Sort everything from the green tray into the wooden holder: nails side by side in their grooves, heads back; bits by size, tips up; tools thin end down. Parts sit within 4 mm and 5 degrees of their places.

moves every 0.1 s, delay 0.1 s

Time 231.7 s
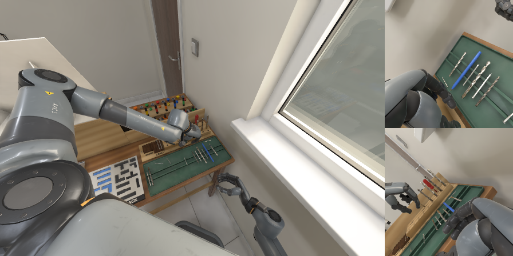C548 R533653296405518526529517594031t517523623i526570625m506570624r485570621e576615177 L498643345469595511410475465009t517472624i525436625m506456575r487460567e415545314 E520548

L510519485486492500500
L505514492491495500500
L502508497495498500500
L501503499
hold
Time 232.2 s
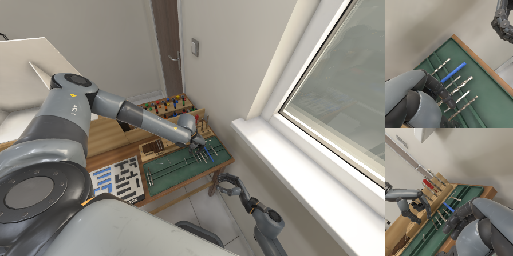C548 R533653296405518526529517594031t517523623i526570625m506570624r485570621e576615177 L503652336468594486415465461009t517472624i525436625m506456575r487460567e423550319 E520548

L500500500
hold
L500501501
L500506500
L500511499500499499500
L500514499
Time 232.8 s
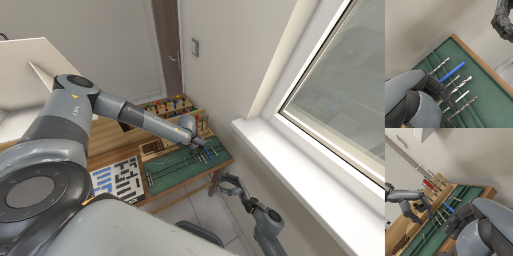C548 R533653296405518526529517594031t517523623i526570625m506570624r485570621e576615177 L503654336468594486415465461009t517472624i525436625m506456575r487460567e423551319 E520548

L500514500
L500510501
L500507499
L499503499
L496500498
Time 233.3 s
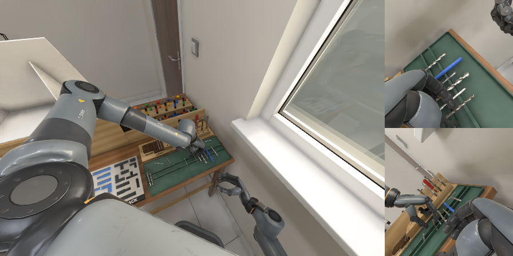C548 R533653296405518526529517594031t517523623i526570625m506570624r485570621e576615177 L503660336469594485415466461009t517472624i525436625m506456575r487460567e424555319 E520548

L494500497
L493500496
L492500496
L492500497
L494500497
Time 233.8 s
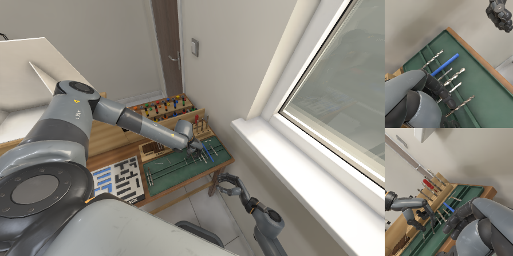C548 R533653296405518526529517594031t517523623i526570625m506570624r485570621e576615177 L499660334469594485415466460009t517472624i525436625m506456575r487460567e421555318 E520548

L495500497
L496500498
L498500499
hold
hold
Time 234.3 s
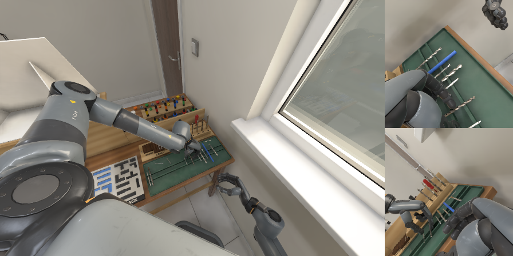C548 R533653296405518526529517594031t517523623i526570625m506570624r485570621e576615177 L497660333469594485415466461009t517472624i525436625m506456575r487460567e419554317 E520548

L500500500
hold
hold
L500494501e501493501
L502487504
